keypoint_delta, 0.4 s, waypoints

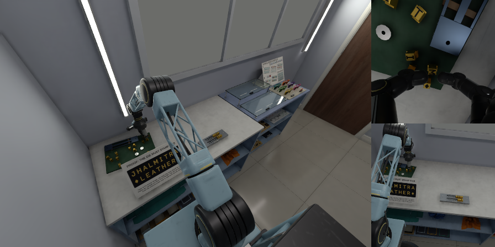R -345 888 798, 0 100 0, -68 0 73, 15, tips 0 -21 158, 30 124 157, 0 17 160, -30 124 157. Base. Camera 1730, 0 69 72, 100 0 0

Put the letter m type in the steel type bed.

R500510499497500505503500498t500504500i500500501m500498500r500500500 B500500500
